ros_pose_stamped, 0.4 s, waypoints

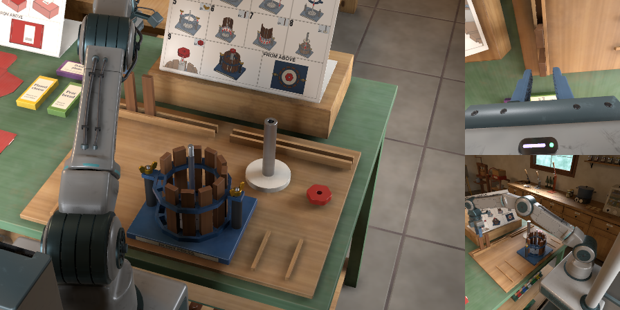R 710 246 171, 0 1 -100, -100 0 0, 32. Base. Camera -614 -482 1186, 71 25 -66, 33 -94 1
pose: {position: {x: 0.7105, y: 0.2464, z: 0.1712}, orientation: {x: -0.707, y: 0.707, z: 0.002, w: 0.002}}
gripper: {position: 0.0318}
base: {forward: 0.0000, left: 0.0000, turn_left: 0.000}

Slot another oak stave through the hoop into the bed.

pose: {position: {x: 0.7101, y: 0.2466, z: 0.1372}, orientation: {x: -0.707, y: 0.707, z: 0.002, w: 0.003}}
base: {forward: 0.0000, left: 0.0001, turn_left: 0.000}
